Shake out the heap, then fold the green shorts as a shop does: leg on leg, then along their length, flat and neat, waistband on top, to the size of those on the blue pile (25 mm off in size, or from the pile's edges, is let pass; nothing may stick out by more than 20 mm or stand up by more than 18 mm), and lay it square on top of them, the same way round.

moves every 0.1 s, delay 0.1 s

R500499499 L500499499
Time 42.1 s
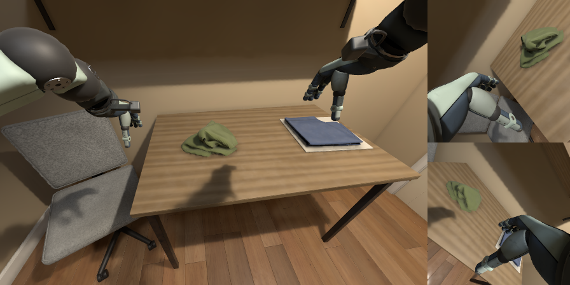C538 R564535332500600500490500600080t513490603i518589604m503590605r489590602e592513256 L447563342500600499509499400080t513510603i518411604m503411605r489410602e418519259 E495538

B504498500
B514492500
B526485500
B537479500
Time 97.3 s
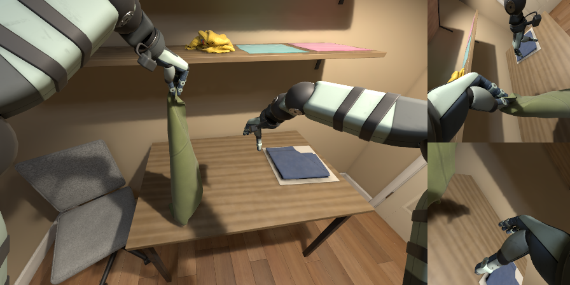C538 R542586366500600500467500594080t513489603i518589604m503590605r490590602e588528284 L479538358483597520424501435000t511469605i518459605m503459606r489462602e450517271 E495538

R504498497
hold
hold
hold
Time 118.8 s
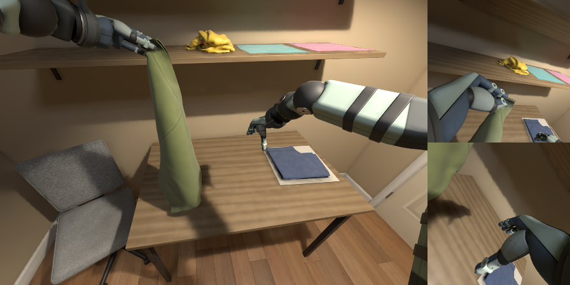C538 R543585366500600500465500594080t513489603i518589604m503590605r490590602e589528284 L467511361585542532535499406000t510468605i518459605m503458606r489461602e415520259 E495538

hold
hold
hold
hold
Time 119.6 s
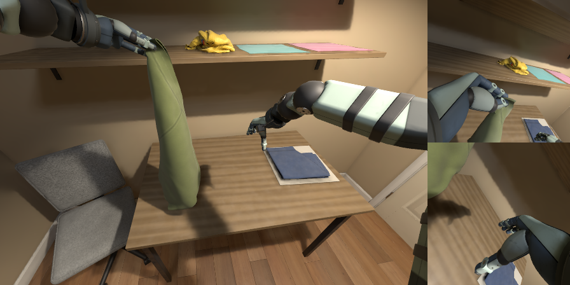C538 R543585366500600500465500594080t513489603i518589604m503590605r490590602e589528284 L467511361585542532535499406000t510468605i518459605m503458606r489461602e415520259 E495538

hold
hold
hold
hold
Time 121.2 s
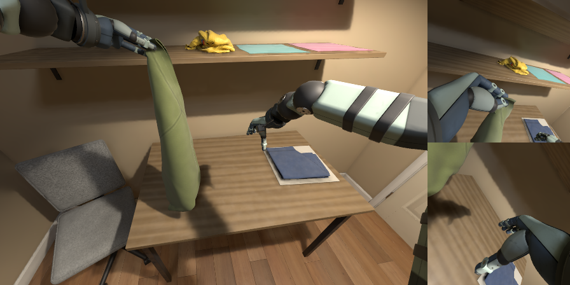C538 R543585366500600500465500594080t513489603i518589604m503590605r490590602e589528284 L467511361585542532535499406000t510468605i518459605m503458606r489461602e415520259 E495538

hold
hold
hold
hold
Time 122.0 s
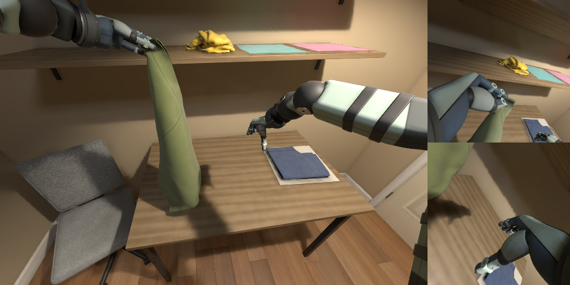C538 R543585366500600500465500594080t513489603i518589604m503590605r490590602e589528284 L467511361585542532535499406000t510468605i518459605m503458606r489461602e415520259 E495538

hold
hold
hold
hold
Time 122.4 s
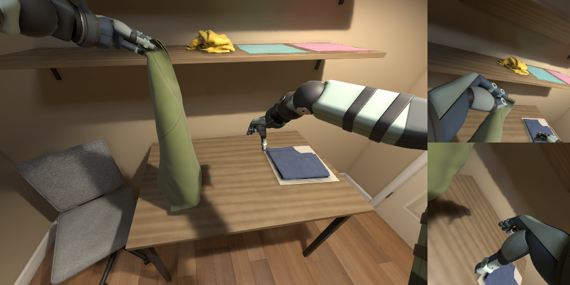C538 R543585366500600500465500594080t513489603i518589604m503590605r490590602e589528284 L467511361585542532535499406000t510468605i518459605m503458606r489461602e415520259 E495538

hold
hold
hold
hold
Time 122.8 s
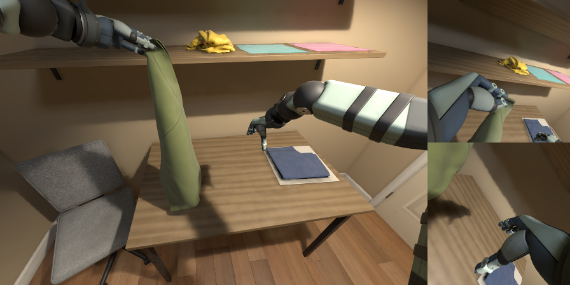C538 R543585366500600500465500594080t513489603i518589604m503590605r490590602e589528284 L467511361585542532535499406000t510468605i518459605m503458606r489461602e415520259 E495538

hold
hold
hold
hold
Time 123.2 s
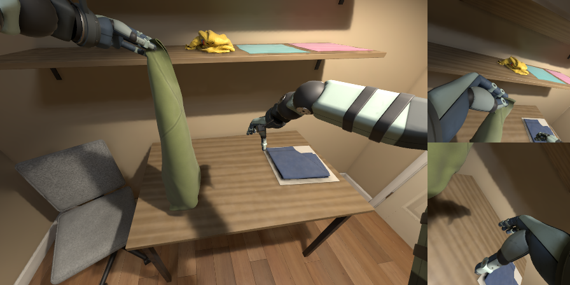C538 R543585366500600500465500594080t513489603i518589604m503590605r490590602e589528284 L467511361585542532535499406000t510468605i518459605m503458606r489461602e415520259 E495538

hold
hold
hold
hold
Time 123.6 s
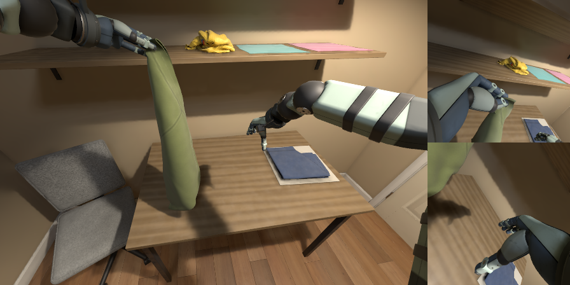C538 R543585366500600500465500594080t513489603i518589604m503590605r490590602e589528284 L467511361585542532535499406000t510468605i518459605m503458606r489461602e415520259 E495538

hold
hold
hold
hold
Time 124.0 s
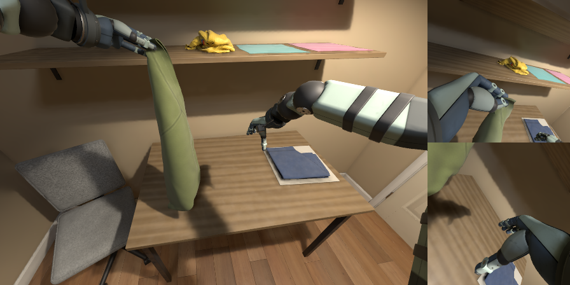C538 R543585366500600500465500594080t513489603i518589604m503590605r490590602e589528284 L467511361585542532535499406000t510468605i518459605m503458606r489461602e415520259 E495538

hold
hold
hold
hold
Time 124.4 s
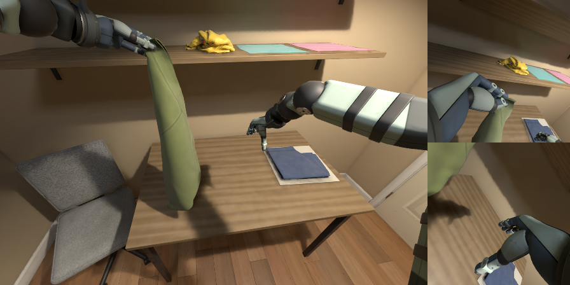C538 R543585366500600500465500594080t513489603i518589604m503590605r490590602e589528284 L467511361585542532535499406000t510468605i518459605m503458606r489461602e415520259 E495538

hold
hold
hold
hold
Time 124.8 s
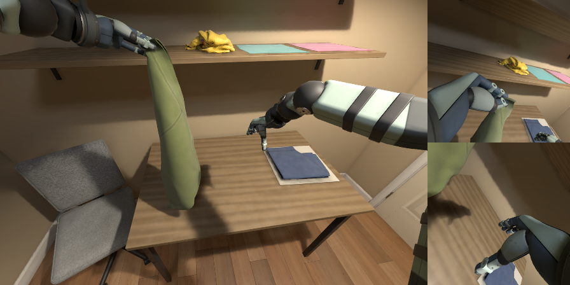C538 R543585366500600500465500594080t513489603i518589604m503590605r490590602e589528284 L467511361585542532535499406000t510468605i518459605m503458606r489461602e415520259 E495538

hold
hold
hold
hold
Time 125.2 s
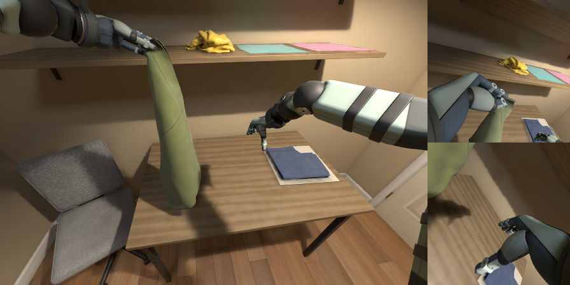C538 R543585366500600500465500594080t513489603i518589604m503590605r490590602e589528284 L467511361585542532535499406000t510468605i518459605m503458606r489461602e415520259 E495538

hold
hold
hold
hold
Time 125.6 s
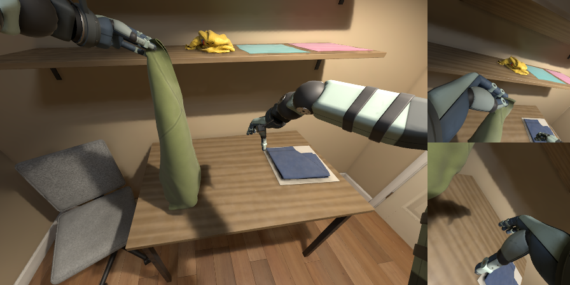C538 R543585366500600500465500594080t513489603i518589604m503590605r490590602e589528284 L467511361585542532535499406000t510468605i518459605m503458606r489461602e415520259 E495538

hold
hold
hold
hold
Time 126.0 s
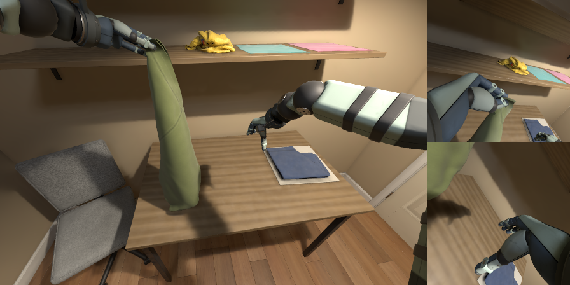C538 R543585366500600500465500594080t513489603i518589604m503590605r490590602e589528284 L467511361585542532535499406000t510468605i518459605m503458606r489461602e415520259 E495538

hold
hold
hold
hold
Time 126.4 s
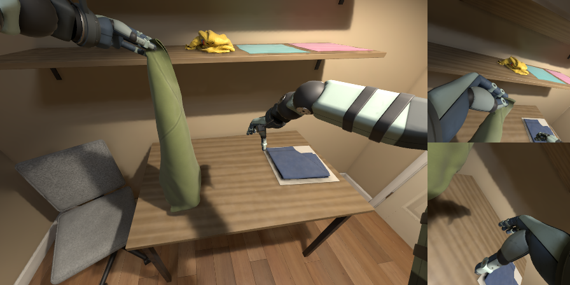C538 R543585366500600500465500594080t513489603i518589604m503590605r490590602e589528284 L467511361585542532535499406000t510468605i518459605m503458606r489461602e415520259 E495538

hold
hold
hold
hold
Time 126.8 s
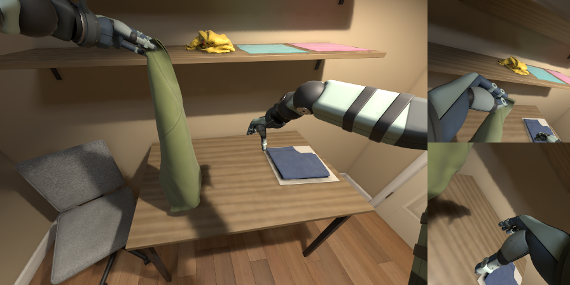C538 R543585366500600500465500594080t513489603i518589604m503590605r490590602e589528284 L467511361585542532535499406000t510468605i518459605m503458606r489461602e415520259 E495538

hold
hold
hold
hold
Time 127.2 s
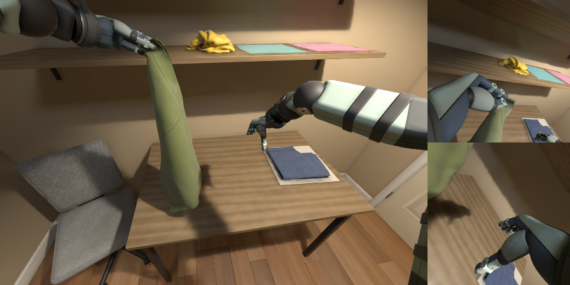C538 R543585366500600500465500594080t513489603i518589604m503590605r490590602e589528284 L467511361585542532535499406000t510468605i518459605m503458606r489461602e415520259 E495538

hold
hold
hold
hold
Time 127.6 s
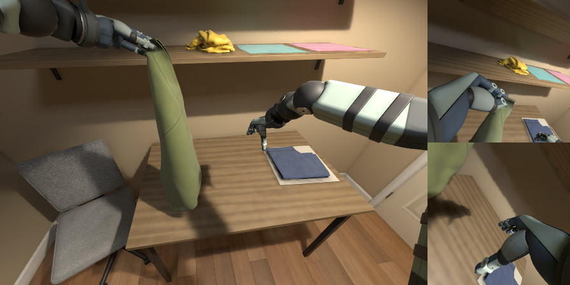C538 R543585366500600500465500594080t513489603i518589604m503590605r490590602e589528284 L467511361585542532535499406000t510468605i518459605m503458606r489461602e415520259 E495538

hold
hold
hold
hold
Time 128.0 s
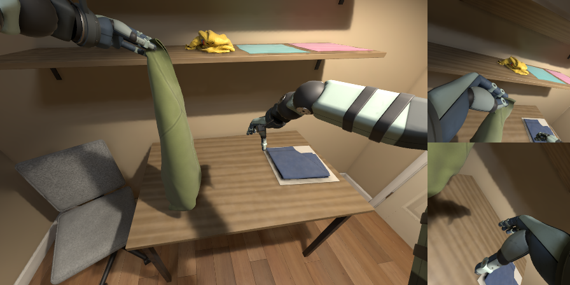C538 R543585366500600500465500594080t513489603i518589604m503590605r490590602e589528284 L467511361585542532535499406000t510468605i518459605m503458606r489461602e415520259 E495538

hold
hold
hold
hold
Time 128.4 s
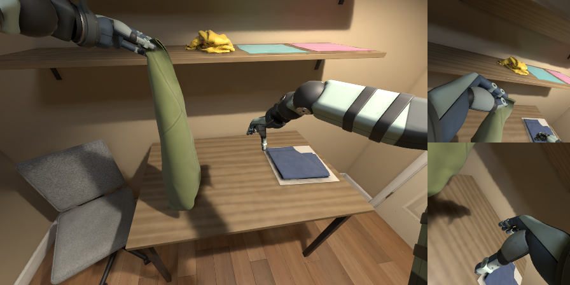C538 R543585366500600500465500594080t513489603i518589604m503590605r490590602e589528284 L467511361585542532535499406000t510468605i518459605m503458606r489461602e415520259 E495538

hold
hold
hold
hold
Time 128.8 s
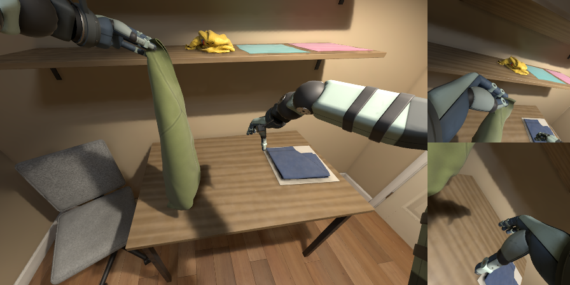C538 R543585366500600500465500594080t513489603i518589604m503590605r490590602e589528284 L467511361585542532535499406000t510468605i518459605m503458606r489461602e415520259 E495538

hold
L501497495500502499500
L503495492500505499500
L505494490501508498500
L506493488501510498500
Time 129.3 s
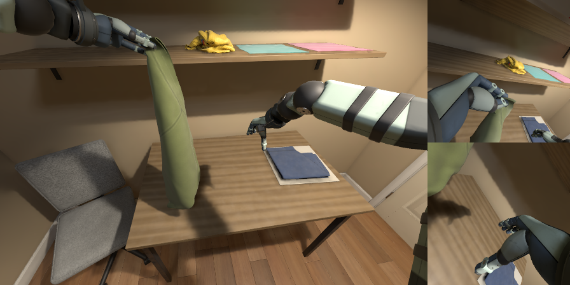C538 R543585366500600500465500594080t513489603i518589604m503590605r490590602e589528284 L469510358588540526528499404000t510468605i518459605m503458606r489461602e414521259 E495538

L506493487501510498500
L506492486501511497500
L506493487500511497500
L506494488500510498500
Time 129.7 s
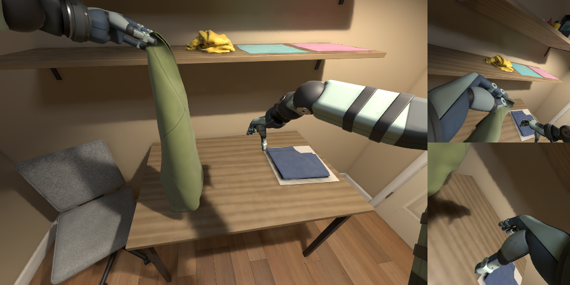C538 R543585366500600500465500594080t513489603i518589604m503590605r490590602e589528284 L472507353592537512513499401000t510468605i518459605m503458606r489461602e412523260 E495538

L506495489501511498500
L506498490501511498500
L506498490501511498500
L506499490500511499500
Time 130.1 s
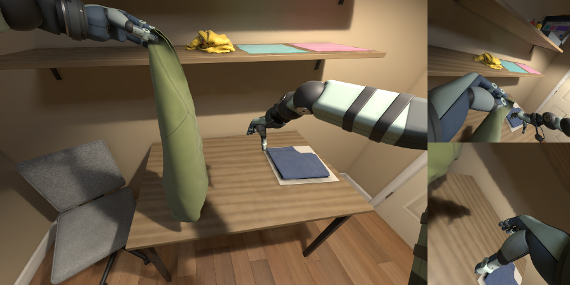C538 R543585366500600500465500594080t513489603i518589604m503590605r490590602e589528284 L475506349594534497496500400000t510468605i518459605m503458606r489461602e411525262 E495538

L507499490500511500500
L507499490500510500500
L507499491500510500500
L506499491500511500500
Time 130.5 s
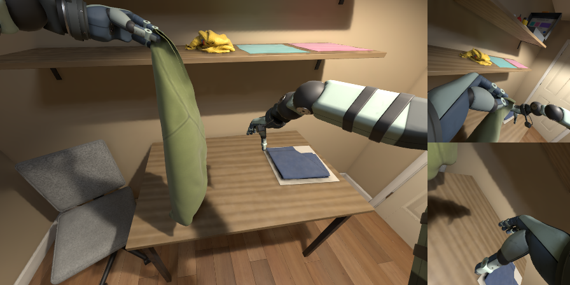C538 R543585366500600500465500594080t513489603i518589604m503590605r490590602e589528284 L477506345592534482480500402000t510468605i518459605m503458606r489461602e412527265 E495538

L506500491500511500500
L506499491500511500500
L506499491500511500500
L507499491500511500500
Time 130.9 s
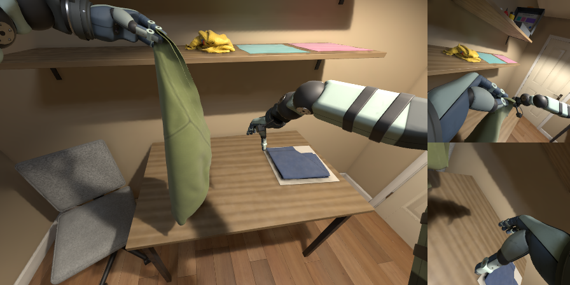C538 R543585366500600500465500594080t513489603i518589604m503590605r490590602e589528284 L480506341588534466464500407000t510468605i518459605m503458606r489461602e415528269 E495538

L507499491500511500500
L506500492500511500500
L507499492500511500500
L506499492500510500500
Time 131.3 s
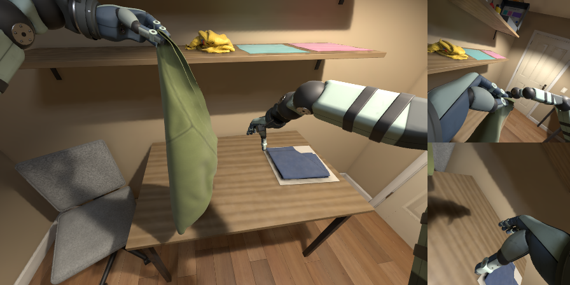C538 R543585366500600500465500594080t513489603i518589604m503590605r490590602e589528284 L482506338581534452449500414000t510468605i518459605m503458606r489461602e419530275 E495538

L506499492500511500500
L506500492500511500500
L507500493500511499500
L506500493500511500500
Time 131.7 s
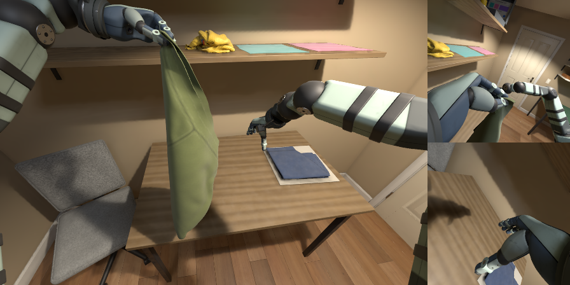C538 R543585366500600500465500594080t513489603i518589604m503590605r490590602e589528284 L485506335572534440436500423000t510468605i518459605m503458606r489462602e426531280 E495538

L506499493500511500500
L507499493500511500500
L507500493500511500500
L506500492500510500500
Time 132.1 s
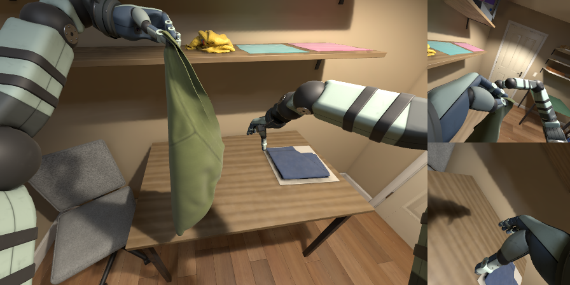C538 R543585366500600500465500594080t513489603i518589604m503590605r490590602e589528283 L487505333561534429424500435000t510468605i518459605m503458606r489462602e439533286 E495538

L504502493500506500500
hold
hold
hold
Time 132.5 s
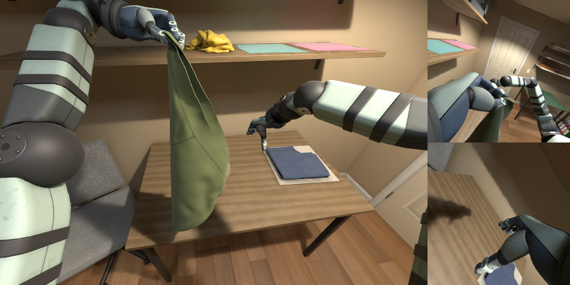C538 R543585366500600500465500594080t513489603i518589604m503590605r490590602e589528283 L488506332557534425421500439000t510468605i518459605m503458606r489462602e446534287 E495538

hold
hold
hold
hold
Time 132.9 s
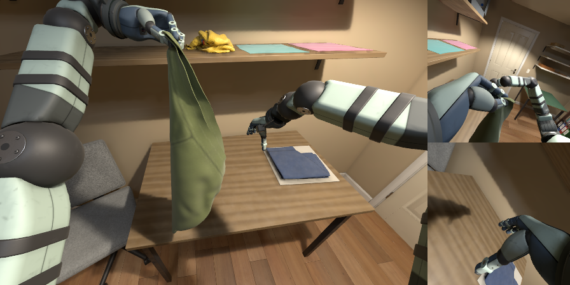C538 R543585366500600500465500594080t513489603i518589604m503590605r490590602e589528283 L488506332557534425421500439000t510468605i518459605m503458606r489462602e447534287 E495538

hold
hold
hold
hold
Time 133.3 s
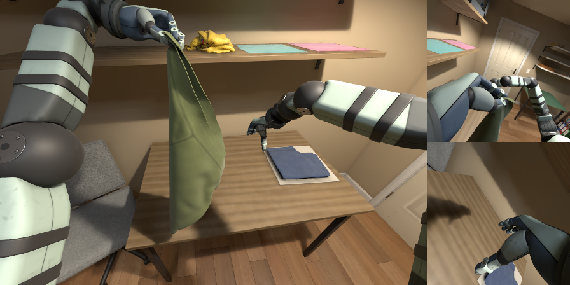C538 R543585366500600500465500594080t513489603i518589604m503590605r490590602e589528283 L488506332557534425421500439000t510468605i518459605m503458606r489462602e447534288 E495538

hold
hold
hold
hold
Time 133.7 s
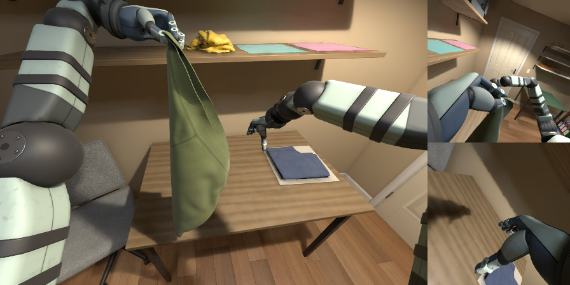C538 R543585366500600500465500594080t513489603i518589604m503590605r490590602e589528283 L488506332557534426421500439000t510468605i518459605m503458606r489462602e447534287 E495538

hold
hold
hold
hold
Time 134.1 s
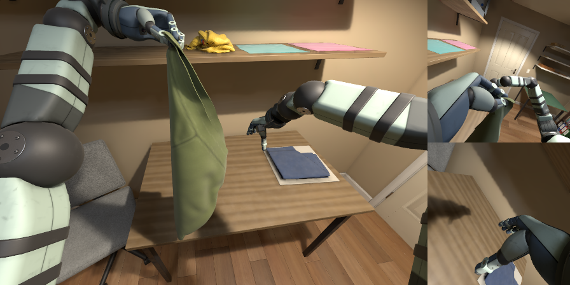C538 R543585366500600500465500594080t513489603i518589604m503590605r490590602e589528283 L488506332557534426421500439000t510468605i518459605m503458606r489462602e447534287 E495538

hold
hold
hold
hold
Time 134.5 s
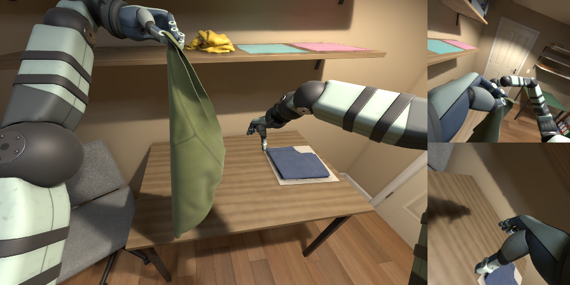C538 R543585366500600500465500594080t513489603i518589604m503590605r490590602e589528283 L488506332557534426421500439000t510468605i518459605m503458606r489462602e447534287 E495538

hold
hold
hold
hold
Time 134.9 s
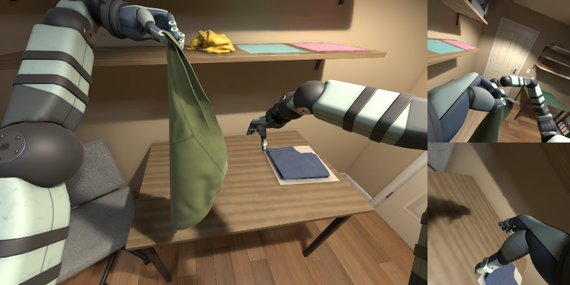C538 R543585366500600500465500594080t513489603i518589604m503590605r490590602e589528283 L488506332557534426421500439000t510468605i518459605m503458606r489462602e447534287 E495538

hold
hold
hold
hold
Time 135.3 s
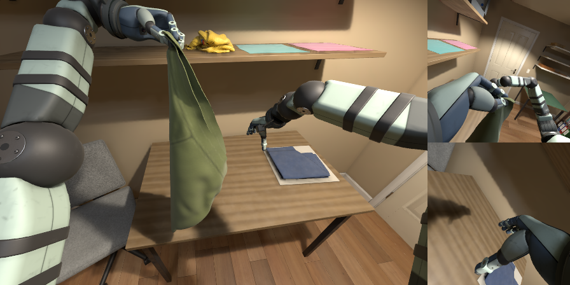C538 R543585366500600500465500594080t513489603i518589604m503590605r490590602e589528283 L488506332557534426421500439000t510468605i518459605m503458606r489462602e447534287 E495538

hold
hold
hold
hold
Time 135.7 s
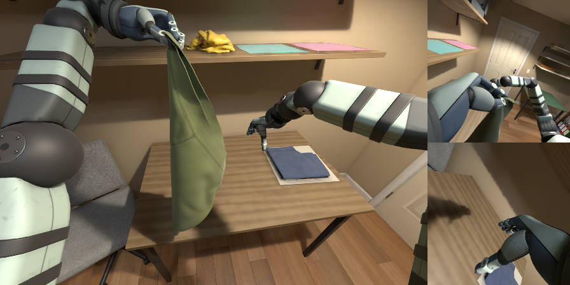C538 R543585366500600500465500594080t513489603i518589604m503590605r490590602e589528283 L488506332557534426421500439000t510468605i518459605m503458606r489462602e447534287 E495538

hold
hold
hold
hold
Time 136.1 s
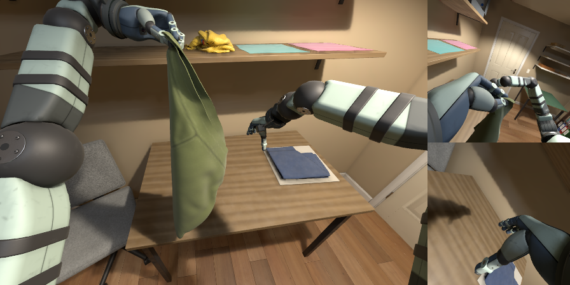C538 R543585366500600500465500594080t513489603i518589604m503590605r490590602e589528283 L488506332557534426421500439000t510468605i518459605m503458606r489462602e447534287 E495538

hold
hold
hold
hold
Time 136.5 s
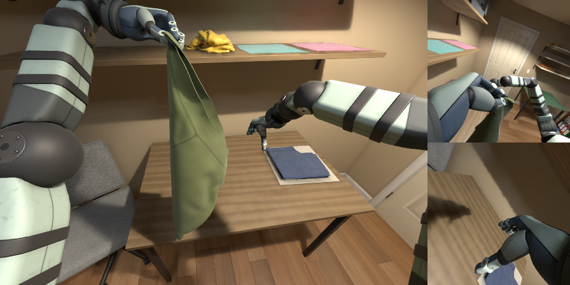C538 R543585366500600500465500594080t513489603i518589604m503590605r490590602e589528283 L488506332557534426421500439000t510468605i518459605m503458606r489462602e447534287 E495538

hold
hold
hold
hold
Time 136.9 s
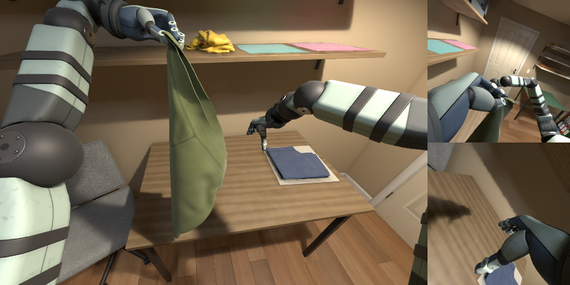C538 R543585366500600500465500594080t513489603i518589604m503590605r490590602e589528283 L488506332557534426421500439000t510468605i518459605m503458606r489462602e447534287 E495538

hold
hold
hold
hold
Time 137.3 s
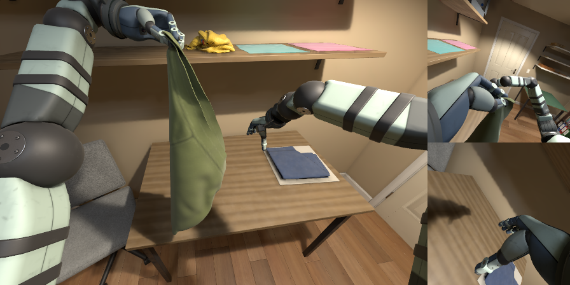C538 R543585366500600500465500594080t513489603i518589604m503590605r490590602e589528283 L488506332557534426421500439000t510468605i518459605m503458606r489462602e447534287 E495538

hold
hold
hold
hold
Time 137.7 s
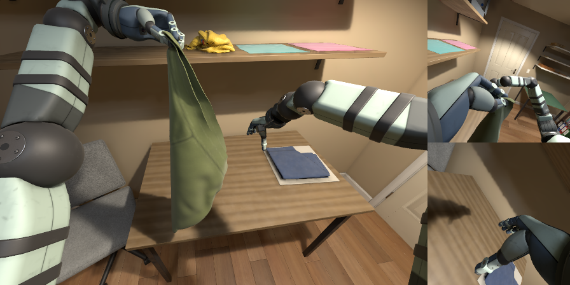C538 R543585366500600500465500594080t513489603i518589604m503590605r490590602e589528283 L488506332557534426421500439000t510468605i518459605m503458606r489462602e447534287 E495538

hold
hold
hold
hold
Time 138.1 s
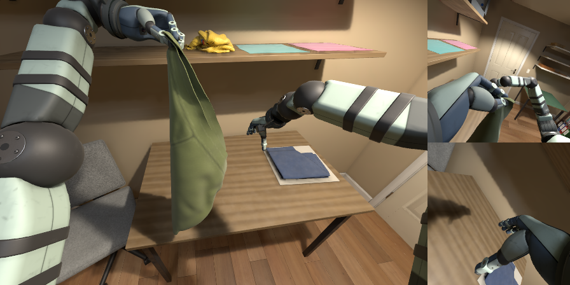C538 R543585366500600500465500594080t513489603i518589604m503590605r490590602e589528283 L488506332557534426421500439000t510468605i518459605m503458606r489462602e447534287 E495538

hold
hold
hold
hold
